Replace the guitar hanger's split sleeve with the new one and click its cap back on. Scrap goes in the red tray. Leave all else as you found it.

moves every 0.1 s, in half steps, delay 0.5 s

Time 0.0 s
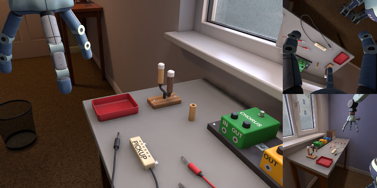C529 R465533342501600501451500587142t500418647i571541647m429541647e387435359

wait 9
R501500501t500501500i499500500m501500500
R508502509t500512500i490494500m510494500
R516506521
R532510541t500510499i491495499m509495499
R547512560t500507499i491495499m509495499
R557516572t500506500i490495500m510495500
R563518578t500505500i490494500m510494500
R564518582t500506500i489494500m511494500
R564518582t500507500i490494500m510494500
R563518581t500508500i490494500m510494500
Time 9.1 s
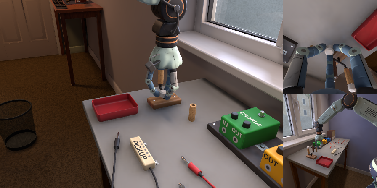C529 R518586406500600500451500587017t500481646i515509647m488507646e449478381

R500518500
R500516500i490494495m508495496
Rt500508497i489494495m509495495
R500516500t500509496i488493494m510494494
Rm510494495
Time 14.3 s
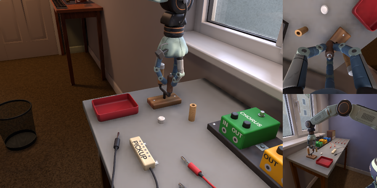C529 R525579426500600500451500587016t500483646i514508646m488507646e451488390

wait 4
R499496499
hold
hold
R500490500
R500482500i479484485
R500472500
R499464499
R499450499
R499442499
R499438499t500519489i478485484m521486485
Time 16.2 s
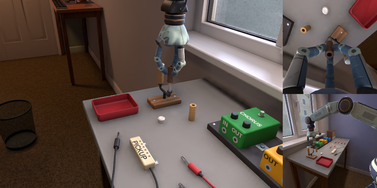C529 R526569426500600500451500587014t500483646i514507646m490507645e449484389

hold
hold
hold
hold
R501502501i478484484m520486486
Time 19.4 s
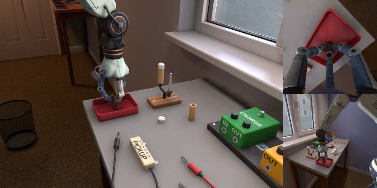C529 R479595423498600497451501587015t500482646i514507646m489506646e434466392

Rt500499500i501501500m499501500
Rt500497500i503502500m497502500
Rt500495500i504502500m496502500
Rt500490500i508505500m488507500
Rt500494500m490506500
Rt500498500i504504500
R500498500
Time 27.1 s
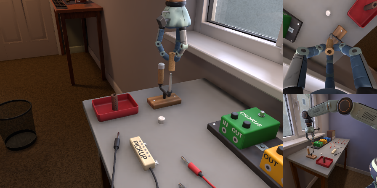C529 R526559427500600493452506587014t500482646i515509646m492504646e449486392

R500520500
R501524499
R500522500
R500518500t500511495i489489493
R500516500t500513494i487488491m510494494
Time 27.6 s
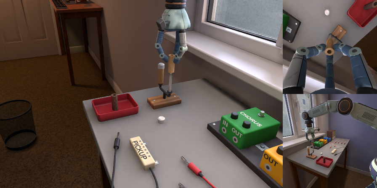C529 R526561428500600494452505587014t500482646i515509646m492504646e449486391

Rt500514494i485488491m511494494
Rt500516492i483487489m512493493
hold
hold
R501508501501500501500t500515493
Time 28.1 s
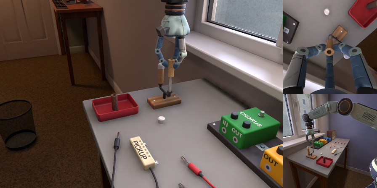C529 R526565427500600495452505587013t500481646i515508646m493504645e450487392

R501504501t500512495i487490492m509495495
R500504500t500504499i495496498m503498499
Rt500499500i501500500m499500500
R500504500t500497500i503501500m497502500
Rt500496500i504502500m496503500
Rt500491500i508505500m485509501
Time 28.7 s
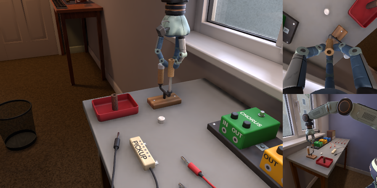C529 R526564428500600495452504587013t500482646i515508646m493504645e450487391

Rt500493500i506504500m487508501
Rt500498500i503503501
hold
R499494499
R499486499503500500500
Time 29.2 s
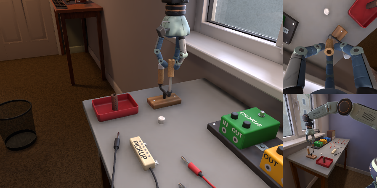C529 R526565428500600495452504587026t500475646i520510646m487507646e450487391

R497474497506500500500
R497466494506500500500
R497472494506500500500
R499482496
R499492499
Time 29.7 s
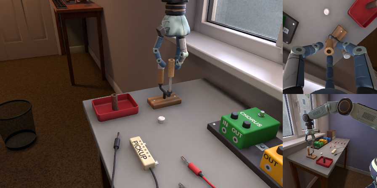C529 R526564427500600495452504587038t500473646i523513647m477513646e450487391

hold
hold
R500500500
Rt500505500i494497499m504498500
Rt500511500i489494499m510495500
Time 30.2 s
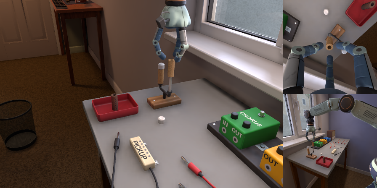C529 R526557426500600500452500587038t500473646i523513647m477513646e448482389

Rt500511500i489494500m510495500
Rt500508500i494496500m507496500
Rt500507497i491495496m509494496
Rt500503500i497498500m503498500
Rt500508496i489494494m510494494
Rt500500502i501501502m499500502
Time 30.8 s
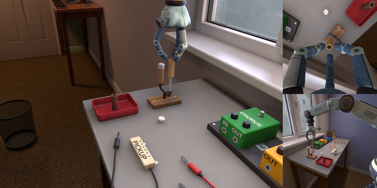C529 R525557426500600500451500587019t500483646i515509647m484509647e448482389

Rt500505498i493496496m507496496
Rt500496502i504502502m496503502
Rt500498501m497502502
R500506497
R499516496
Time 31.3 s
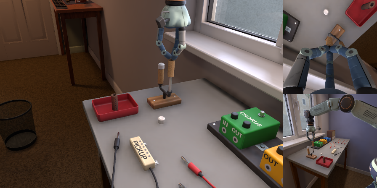C529 R525557426500600500451500587000t500491644i506504644m493504644e448482389

R499526499
R500540500t500499501i501500501
R501554501t500501500i499499500m503498499
R501560504t500504498i495497498m507496496
R500562503
R499560501
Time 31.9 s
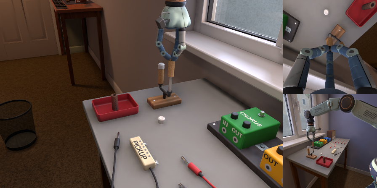C529 R525558426500600500451500587007t500489646i509506645m489506646e448481389

R497556500t500501500m506496497
R499550499t500502500i497498499m507496497
R499548499t500500501i499499500m505498498
R497556500500500503500
R497556500m505497498
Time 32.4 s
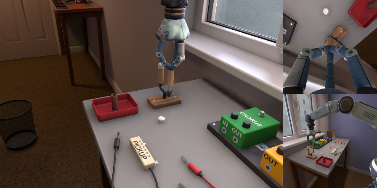C529 R526569426500600500452500587000t500493644i506504644m491505645e450485390

Ri498496499m506496497
Rt500502501i497495499m507495497
Rt500503500i496494498m508495496
R497544500t500504499i495494497m509494495
R497528500t500505499i494493497m510493495
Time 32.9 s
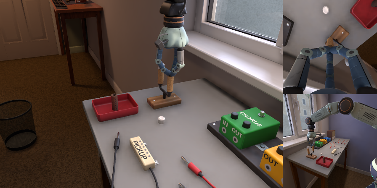C529 R526573426502600501452500587003t500492643i506507643m491506645e450485389

R496510501t500504499i495494497m508495496
R496506501t500501500i498498499m503498499
Rt500499500i501501500m499501500
Rt500497500i503502500m497502500
Rt500495500i505502500m495503500
Rt500484502i515507502m486508501
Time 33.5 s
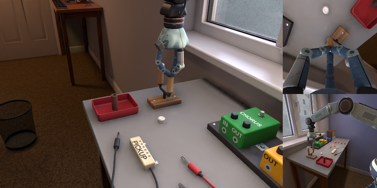C529 R526572426501600501451500587003t500492643i506507644m491506645e450485389

Rt500480503i519508503
R500504500i517507503m492505501
Rt500496501i505501501
hold
Rm499500500
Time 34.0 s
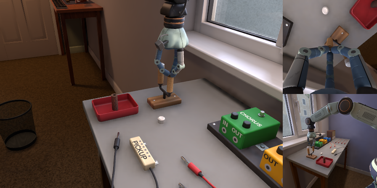C529 R525573426500600500451500587009t500489643i509508643m487508645e450485389

hold
R500500500
R500490500
R499478499
R496464493
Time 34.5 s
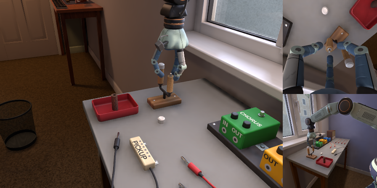C529 R525573426500600500452500587039t500473646i524514646m477513646e450486390

R492458480
R484474458
R475498436
R472528428
R475552434
R481576447
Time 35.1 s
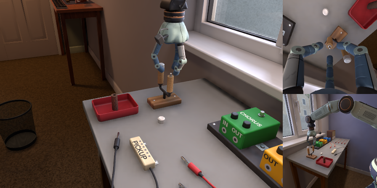C529 R525566424500600500451500587039t500473646i524514646m477513646e448481388

R489586467
R492588483
R495578491
R499556496
R500534497
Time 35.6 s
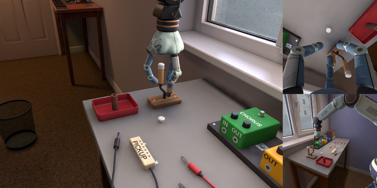C529 R519573408500600500452500588039t500473646i524514646m477513646e445472381

R500516500
hold
hold
hold
hold
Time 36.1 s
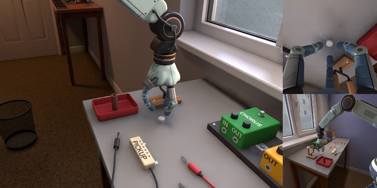C529 R517593404500600500452500588039t500473646i524514646m477513646e450480381

R500506500
R501516501
R501528501
R501536501
R500532500
R500520500
R499512501
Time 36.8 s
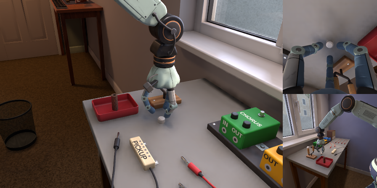C529 R517595404500600500452500588039t500473646i524514646m477513646e451481381

R500508500500498500500t500504500i497498500m504498500
hold
R499506499t500504501i497498501
Rt500504500i497498500m504498500
Rt500505500i496498500
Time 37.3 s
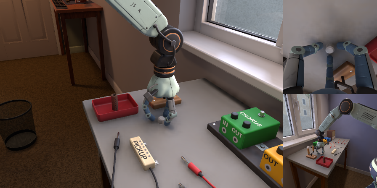C529 R517602405500600500452500588039t500473646i524514646m477513646e453485382

Rt500505500i496497500m504498500
Rt500505500
Rt500505500i496498500m503498500
Rt500505500i496498500m503498500
R500504503t500505500i496497500m503498500
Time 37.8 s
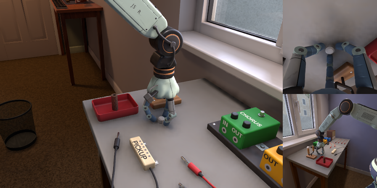C529 R518602405500600500451500587030t500477647i521512646m480512646e453485382

R500494503t500502499i499499499m501499499
R499484501t500505497i495497497m505497497
R500474500t500508496i490494495m509495495
R499472499t500509496i489493494m510494495
R500482500
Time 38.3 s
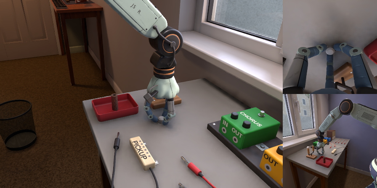C529 R518602404500600500451500587020t500483647i516510647m484509647e453485382

hold
hold
hold
R500488500
R500472500
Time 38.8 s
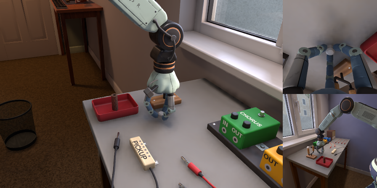C529 R517597405500600500451500587017t500484646i515509646m485509646e451482382

R501448504497500500500
R504426510
R509412524497502500500
R515408538497502500500
R521420553497500500500
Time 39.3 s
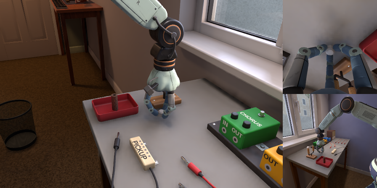C529 R518596405500600500451500587017t500484646i515509646m485508646e451481381

R528432567497500500500
R527458565
R521480556499500501500
R514502536
R506516516
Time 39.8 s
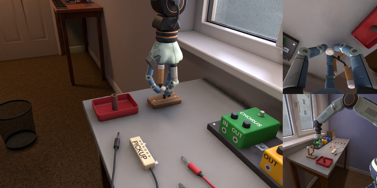C529 R520573411501600498452502587017t500484646i515509646m485508646e446475384

R504514504
hold
hold
R500500500499500499500
hold
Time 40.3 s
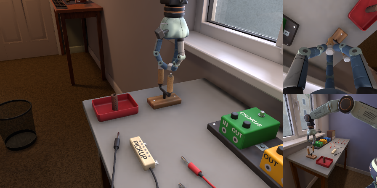C529 R525566425500600496451504587017t500484646i515509646m485508646e449485390

hold
R499506499
R499514499
R500516500
R500516500m510496495
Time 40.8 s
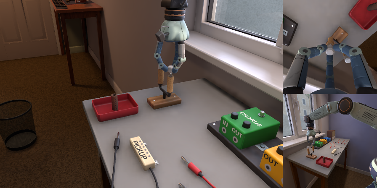C529 R526568426500600495451504587017t500484646i515509646m485508646e449485390

hold
hold
hold
hold
Rt500506497i493495497m508496497
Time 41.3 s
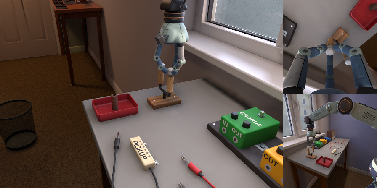C529 R525570426500600495451504587017t500484646i515509646m485508646e450486391

Rt500502499i498498499m503499499
Rt500499500i501500500m499501500
Rt500497500i503501500m497502500
Rt500495500i504502500m496502500
Rt500488500i509505500m491505500
